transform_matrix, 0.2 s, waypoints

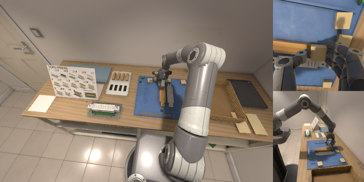R 695 50 85, 4 0 -100, 99 15 4, 46, tips 0 -35 176, 30 32 178, 0 34 178, -30 34 178. Base. Head 10 55. Camera 11 169 873, 57 10 -82, 17 -99 0
matrix: -0.146 0.989 0.037 0.695 0.989 0.147 0.000 0.050 -0.005 0.037 -0.999 0.085; gripper: 0.046; thumb: 0.000 -0.035 0.176; index: 0.030 0.032 0.178; middle: 0.000 0.034 0.178; ring: -0.030 0.034 0.178
base: 0.000 0.000 0.000
head: 0.173 0.958

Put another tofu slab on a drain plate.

matrix: -0.137 0.990 0.026 0.670 0.991 0.137 0.007 0.095 0.003 0.027 -1.000 0.089; gripper: 0.044; thumb: 0.000 -0.033 0.176; index: 0.030 0.033 0.178; middle: 0.000 0.032 0.178; ring: -0.030 0.033 0.178
